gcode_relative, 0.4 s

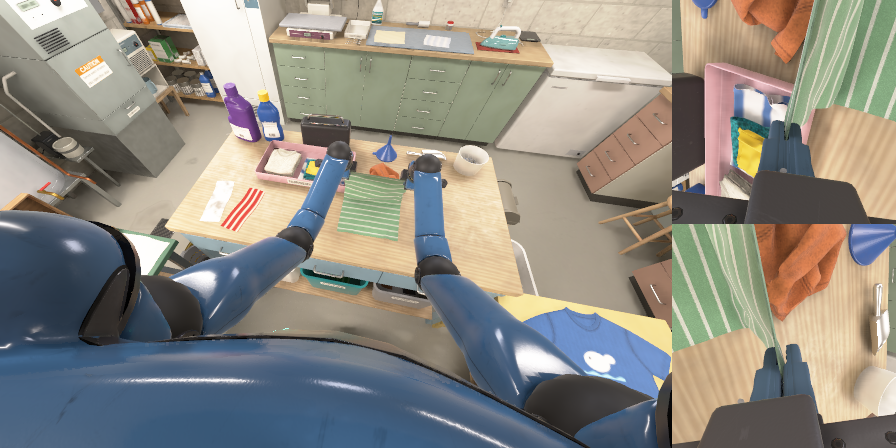R 750 -133 190, 52 4 -85, 85 -1 52, 6. L 755 110 189, 53 -5 -85, -85 1 -53, 2. Base. Camera 98 15 851, 52 11 -85, 21 -98 0

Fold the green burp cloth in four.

T1 G91 G1 X-8.1 Y-1.6 Z-21.3 A0.0 B0.0 C0.0 S0.2
T2 G91 G1 X-11.5 Y-0.7 Z-20.2 A0.0 B0.0 C0.0 S0.0
